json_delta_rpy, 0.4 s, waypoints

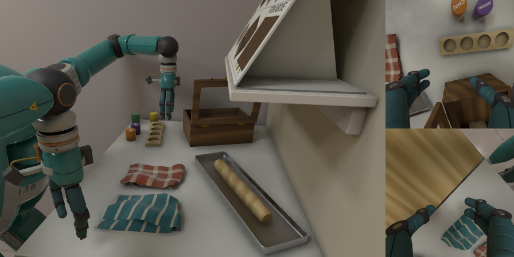R 378 -196 934, 1 0 -100, -76 65 0, 56, tips 0 -37 145, 12 36 147, -12 35 146. L 407 388 954, 0 -2 -100, -4 100 -2, 76, tips 0 47 146, 12 -46 147, -12 -46 147. Base. Camera 648 -545 1269, -15 92 -37, 99 17 2

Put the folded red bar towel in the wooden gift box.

{"right": {"position": {"x": 0.4, "y": -0.2, "z": 0.0}, "grip": 0.45, "thumb": {"thumb_x": 0.0, "thumb_y": -0.1, "thumb_z": 0.0}, "index": {"index_x": 0.0, "index_y": 0.6, "index_z": -0.1}, "middle": {"middle_x": 0.0, "middle_y": 0.8, "middle_z": -0.1}}, "left": {"position": {"x": 50.1, "y": 84.4, "z": -5.0}, "rotation": {"roll": 0.8, "pitch": -0.5, "yaw": -22.3}, "grip": 0.61, "thumb": {"thumb_x": 0.0, "thumb_y": 0.5, "thumb_z": 0.0}, "index": {"index_x": 0.0, "index_y": -1.1, "index_z": -0.7}, "middle": {"middle_x": 0.0, "middle_y": -0.4, "middle_z": -0.3}}, "base": {"forward": -0.1, "left": 0.0, "turn_left": 0.0}}
